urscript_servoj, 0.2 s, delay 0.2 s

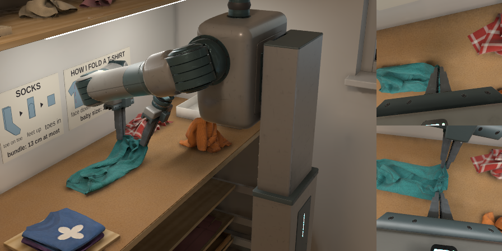R joints 55 39 -86 132 -146 90 90, 489 -130 77, 39 7 -92, 2 -100 -7, 4. L joints 70 -7 -87 62 -109 91 70, 602 -134 76, -5 8 -100, -1 -100 -8, 5. Torso joints 797. Base. Camera -591 1394 892, 47 -80 -37, -86 -50 -1
servoj([0.9553, 0.6803, -1.5036, 2.3015, -2.5510, 1.5710, 1.5682]) # right
rq_move(246) # right
servoj([1.2288, -0.1279, -1.5204, 1.0885, -1.8967, 1.5834, 1.2169]) # left
rq_move(244) # left
set_torso([0.797])
set_base([0.000, 0.000, 0.0000])

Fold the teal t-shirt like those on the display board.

servoj([1.0310, 0.5220, -1.4797, 2.3000, -2.4511, 1.7773, 1.6398]) # right
rq_move(242) # right
servoj([1.2586, 0.0251, -1.4624, 1.3050, -1.8553, 1.6027, 1.2617]) # left
rq_move(241) # left
set_torso([0.798])
set_base([0.000, 0.000, 0.0002])
